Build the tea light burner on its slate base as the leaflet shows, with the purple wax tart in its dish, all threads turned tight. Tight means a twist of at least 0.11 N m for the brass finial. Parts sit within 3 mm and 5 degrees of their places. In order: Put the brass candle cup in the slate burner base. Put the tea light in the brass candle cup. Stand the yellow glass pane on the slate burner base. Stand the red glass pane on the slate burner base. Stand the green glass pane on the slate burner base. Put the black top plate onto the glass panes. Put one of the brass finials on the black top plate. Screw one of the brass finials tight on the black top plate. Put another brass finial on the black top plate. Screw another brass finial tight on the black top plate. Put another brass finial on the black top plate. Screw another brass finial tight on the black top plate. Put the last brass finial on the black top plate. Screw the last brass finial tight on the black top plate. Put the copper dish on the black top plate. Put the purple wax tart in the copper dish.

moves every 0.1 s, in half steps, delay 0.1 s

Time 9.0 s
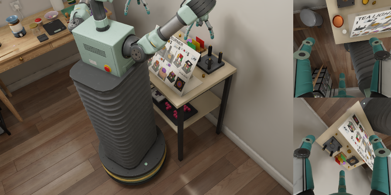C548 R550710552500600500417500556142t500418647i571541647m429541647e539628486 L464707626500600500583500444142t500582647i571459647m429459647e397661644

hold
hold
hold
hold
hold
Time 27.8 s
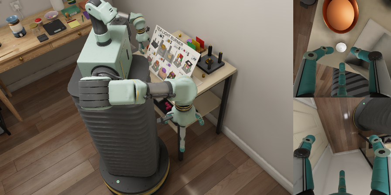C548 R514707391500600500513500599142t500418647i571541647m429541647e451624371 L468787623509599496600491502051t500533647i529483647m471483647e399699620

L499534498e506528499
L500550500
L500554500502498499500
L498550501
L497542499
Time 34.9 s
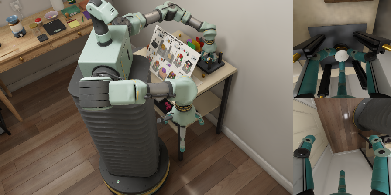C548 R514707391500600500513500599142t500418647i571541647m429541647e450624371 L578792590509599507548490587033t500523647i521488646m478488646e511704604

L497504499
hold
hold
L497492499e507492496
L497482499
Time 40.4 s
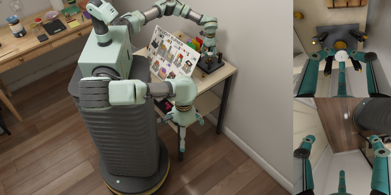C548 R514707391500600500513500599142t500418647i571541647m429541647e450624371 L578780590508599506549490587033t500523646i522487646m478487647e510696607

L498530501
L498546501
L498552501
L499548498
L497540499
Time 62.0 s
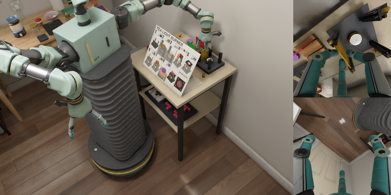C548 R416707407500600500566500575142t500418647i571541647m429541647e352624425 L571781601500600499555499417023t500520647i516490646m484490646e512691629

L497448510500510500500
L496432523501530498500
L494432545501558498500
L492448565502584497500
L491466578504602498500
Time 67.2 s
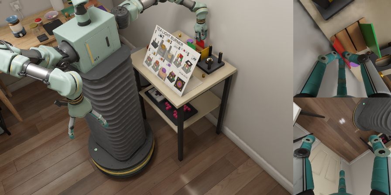C548 R416707407500600500566500575142t500418647i571541647m429541647e352624425 L568785636503600502417504444000t500509646i505496646m494495646e505690637

L496448500
L496426500
L499404495
L505384484
L517382463499500502500
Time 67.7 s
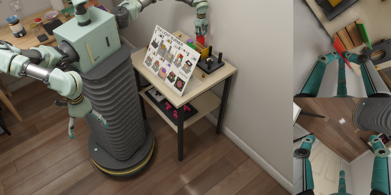C548 R416707407500600500566500575142t500418647i571541647m429541647e352624425 L568774636503600502417504444000t500509646i505495646m494495646e501688641

L533394436
L546414409498500503500i483512487
L556430392
L560442385498500503500
L562450381
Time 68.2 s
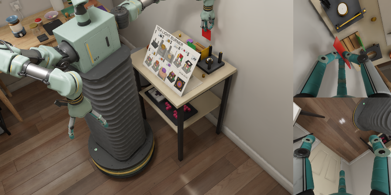C548 R416707407500600500566500575142t500418647i571541647m429541647e352624425 L577753620502600501417502444000t500509646i505496646m494495646e506687637

Re503500499 L557474387498500503500e575496407
L551510398
L539538421
L523554453
L508548479500500500500
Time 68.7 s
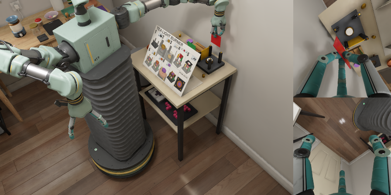C548 R416707407500600500566500575142t500418647i571541647m429541647e352624425 L588753599500600500417500444000t500509646i505496646m494495646e520688620

L500528493
L497510498
hold
hold
hold
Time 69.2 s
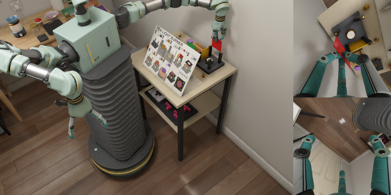C548 R416707407500600500566500575142t500418647i571541647m429541647e352624425 L589759597500600500417500444000t500509646i505496646m494495646e522690616

hold
L497496501
hold
hold
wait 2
L497498501498500503500
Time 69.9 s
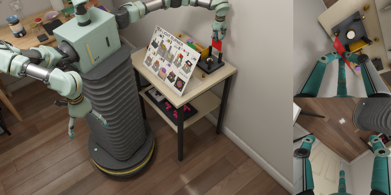C548 R416707407500600500566500575142t500418647i571541647m429541647e352624425 L589759597500600500417500444000t500509646i505496646m494495646e522690616

L497500501497500505500
L496506500497500505500
L496508500
L497510501
L497510501
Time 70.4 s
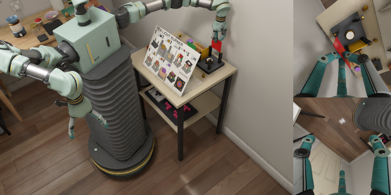C548 R416707407500600500566500575142t500418647i571541647m429541647e352624425 L589760597497600499417497444000t500509646i505496646m494495646e523691615

hold
L496502500
hold
hold
hold
L498506499
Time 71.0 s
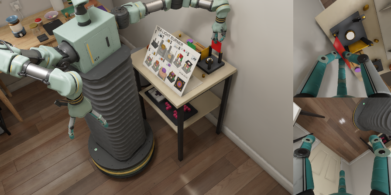C548 R416707407500600500566500575142t500418647i571541647m429541647e352624425 L589762597497600499417497444000t500509646i505496646m494495646e523691614

L498518499
L497536498
L497550498
L497558498
L496560500
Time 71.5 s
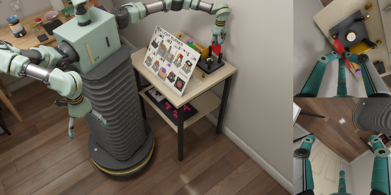C548 R416707407500600500566500575142t500418647i571541647m429541647e352624425 L589769597497600499417497444000t500509646i505496646m494495646e523693613

L496554500498500499500
L496546500
L496534500
L497524501
hold
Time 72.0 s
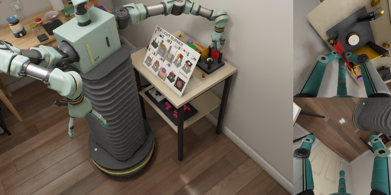C548 R416707407500600500566500575142t500418647i571541647m429541647e352624425 L589779597497600498417496444000t500509646i505496646m494495646e524699610

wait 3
Lt500491496i491506494m510506494
Lt500499500i499500500m501500500
Lt500501500i501499500m499499500
Lt500502499i502499499m498499499
Lt500503499i503499499m497499499
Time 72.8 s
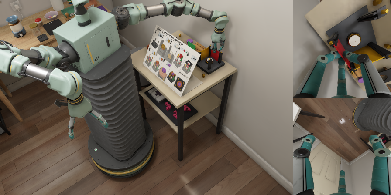C548 R416707407500600500566500575142t500418647i571541647m429541647e352624425 L589781597497600498417496444003t500511647i507494647m493494647e524700610

Lt500508499i507497500m493497500
Lt500508500i509496501m492496501
Lm493497501
hold
hold
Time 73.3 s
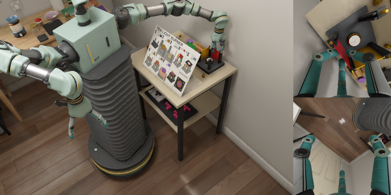C548 R416707407500600500566500575142t500418647i571541647m429541647e352624425 L589781597497600498417496444022t500520646i516490647m484490646e524700610

L496484500i501500500m499500500
L496464500
L487436506
L471412518
L442414540502500497500
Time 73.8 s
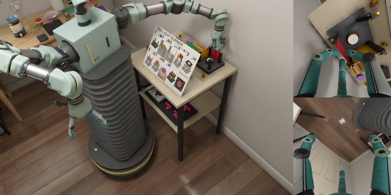C548 R416707407500600500566500575142t500418647i571541647m429541647e352624425 L589776597497600498417496444024t500520647i517490647m483490647e524698612

L409438565503500495500
L383466582505500496500
L370482591503498495500
L370496588503500495500
L373508586503500495500e391470591
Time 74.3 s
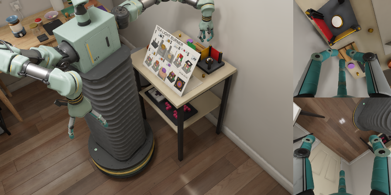C548 R416707407500600500566500575142t500418647i571541647m429541647e352624425 L569765612501600501418501443024t500520647i517490647m483490647e508688635

L394524570502500497500e411480566
L426538547
L459538527
L481524512500500500500
L493510505
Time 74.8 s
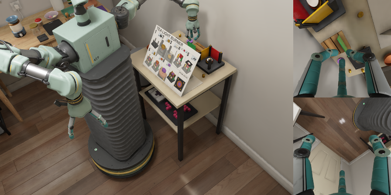C548 R416707407500600500566500575142t500418647i571541647m429541647e352624425 L552771624503600502418504444024t500520647i517490647m483490647e491684648

hold
hold
hold
L497514501501500498500
L497532501
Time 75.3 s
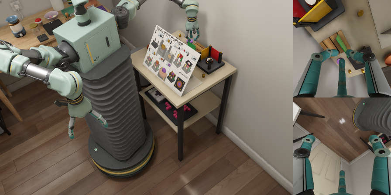C548 R416707407500600500566500575142t500418647i571541647m429541647e352624425 L552772624503600502418504444024t500520647i517490647m483490647e490684648

L497548501
L499552502
L499548502
L499540502
L498524503
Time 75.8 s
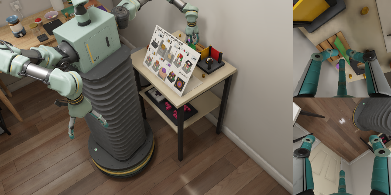C548 R416707407500600500566500575142t500418647i571541647m429541647e352624425 L552781624504600502418504443024t500520647i517490647m483490647e494686646

L497510501
hold
hold
hold
Lt500496500i496502500m504502500
Lt500495500i496503500
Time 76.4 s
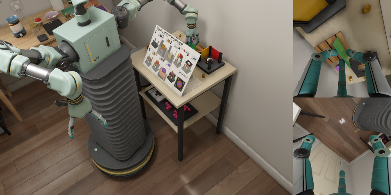C548 R416707407500600500566500575142t500418647i571541647m429541647e352624425 L552785625504600502418505443024t500520647i517490647m483490647e495686645

Lt500495500i496503500m504503500
Lt500495500i495503500m504503500
Lt500495500i495503500m504503500
Lt500495500i495503500m505503500
Lt500495500i495503500m505503500
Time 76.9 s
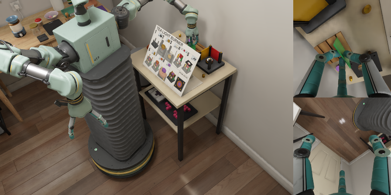C548 R416707407500600500566500575142t500418647i571541647m429541647e352624425 L552785625504600502418505444009t500512647i511494647m489494647e495686645

Lt500501500i499500500m505503500
Lt500499499i498502499m504503499
Lt500492496i491506494m508505494
Lt500485493i484510489m515509489
Lt500482490i479512485m519512485
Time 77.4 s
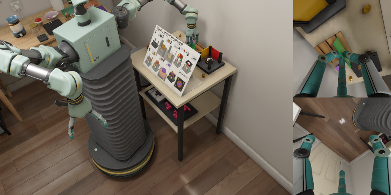C548 R416707407500600500566500575142t500418647i571541647m429541647e352624425 L552785625504600502418505444002t500511647i507496646m494496646e495686645

L497494501i481512486
L496480500
L496462500
L496440500
L498418499500498500500e474490517
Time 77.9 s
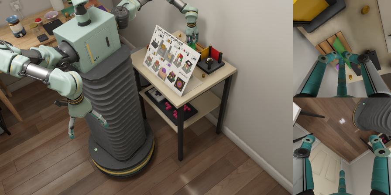C548 R416707407500600500566500575142t500418647i571541647m429541647e352624425 L552781625504600502418505444000t500509646i506496646m494496646e494686646

L499394497502496501500e468488519
L504378489500490500500
L521382468500468500500
L541398443497444501500
L558430416496418500500
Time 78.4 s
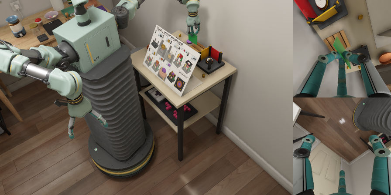C548 R416707407500600500566500575142t500418647i571541647m429541647e352624425 L554760622504600503424505435000t500509646i506496646m494496646e489683649

L569458401496402500500
L576478394496394500500
L577484392496392500500
L578486390496390500500
L575488391497390501500
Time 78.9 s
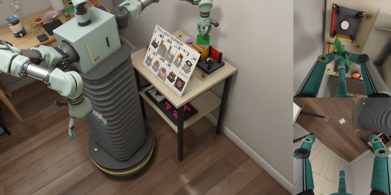C548 R416707407500600500566500575142t500418647i571541647m429541647e352624425 L569753601502600501484502401000t500509646i506496646m494496646e505686637

L573498395497392501500
L567512400497400501500e576522394
L551528425499424502500e556520412
L531534451500452500500e535516440
L512528479
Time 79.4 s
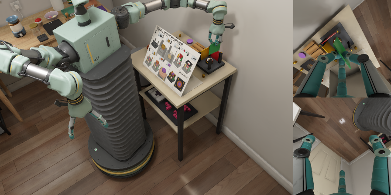C548 R416707407500600500566500575142t500418647i571541647m429541647e352624425 L584755582499600500551501414000t500509646i506496646m494496646e521691617

hold
hold
hold
hold
hold
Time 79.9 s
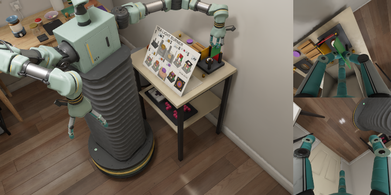C548 R416707407500600500566500575142t500418647i571541647m429541647e352624425 L585758580500600500556501417000t500509646i506496646m494496646e523693614

hold
L498496499
hold
hold
L497500501498498496500
L497504501494498494500
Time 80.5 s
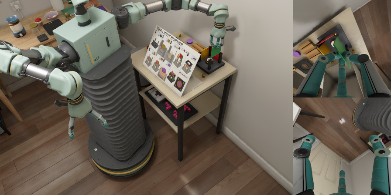C548 R416707407500600500566500575142t500418647i571541647m429541647e352624425 L585758580500600500556500417000t500509646i506496646m494496646e523693614

L496508502494498494500
L495510501
L495512501
L496512500
hold
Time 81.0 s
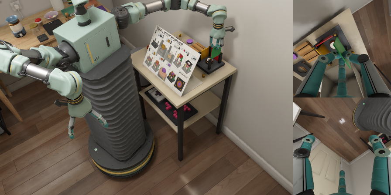C548 R416707407500600500566500575142t500418647i571541647m429541647e352624425 L585761580503600498557497418000t500509646i506496646m494496646e522694616

L498502499
hold
hold
hold
L497506501
L497520501500502500500
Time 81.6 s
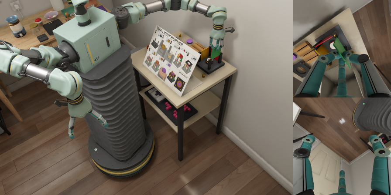C548 R416707407500600500566500575142t500418647i571541647m429541647e352624425 L585762580503600498557497418000t500509646i506496646m494496646e522694616

L497536501
L497550501
L496558500
L496560500
L496554500
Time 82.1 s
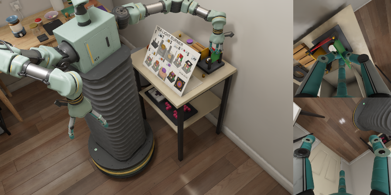C548 R416707407500600500566500575142t500418647i571541647m429541647e352624425 L585772580502600498556497417000t500509646i506496646m494496646e522697614

L497544501
L497532501
L497522501
L498512499
hold
